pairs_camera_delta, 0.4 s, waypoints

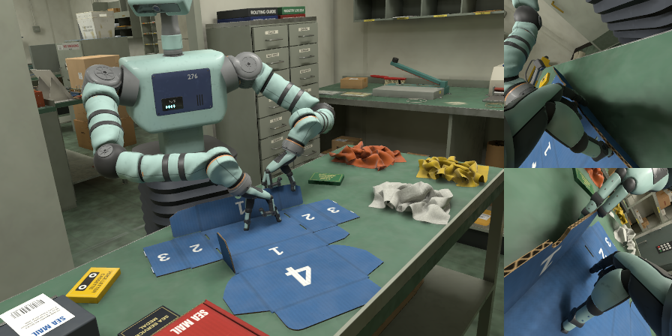R 29 144 1129, 13 97 19, 92 -19 35, 57, tips 11 -8 104, 11 85 105, 5 37 62. L 78 66 1216, 15 96 22, 95 -20 23, 48, tips 13 2 104, 13 -81 105, 5 -36 62. Base. Camera 510, -7 -95 -32

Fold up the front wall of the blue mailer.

R: position x=-1 y=+12 z=+2 rotation rx=+0.1 ry=-0.2 rz=+0.5 grip=-15 thumb thumb_x=+5 thumb_y=+3 thumb_z=+1 index index_x=+4 index_y=-1 index_z=+1 middle middle_x=+0 middle_y=+0 middle_z=+0 | L: position x=+1 y=+1 z=-6 rotation rx=+7.7 ry=-10.8 rz=+2.3 grip=+1 thumb thumb_x=+0 thumb_y=+1 thumb_z=+0 index index_x=+0 index_y=+0 index_z=+0 middle middle_x=+0 middle_y=+0 middle_z=+0 | base forward=+0 left=+0 turn_left=+0.0
